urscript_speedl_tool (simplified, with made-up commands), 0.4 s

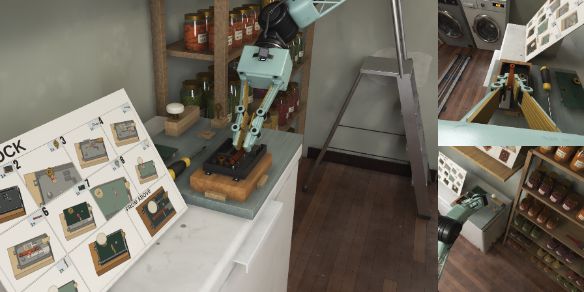R 61 445 957, -28 70 -66, -92 0 40, 13. Camera 559, 0 43 90, 100 0 0

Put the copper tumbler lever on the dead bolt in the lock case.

speedl(in_tool([0.000, 0.000, 0.004, -0.01, -0.01, -0.01]), a=5)
rq_move(255)
